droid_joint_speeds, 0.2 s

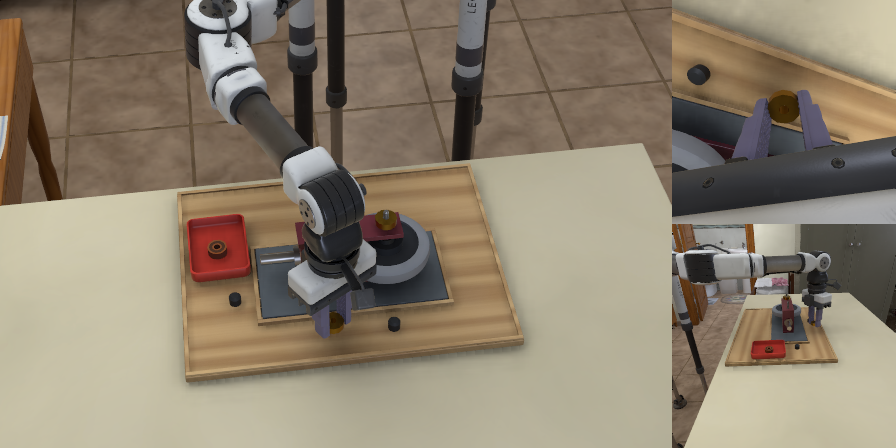R joints 32 93 -92 76 -87 88 -8, 850 65 49, 1 0 -100, 79 -61 1, 27. Torso joints 599. Base. Camera 1763 281 1227, -67 -15 -73, -21 98 -1

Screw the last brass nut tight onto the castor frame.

[0.14, 0.20, 0.20, 0.18, 0.15, 0.20, -1.62, 1.00, -0.006, 0.000, 0.000, 0.00]
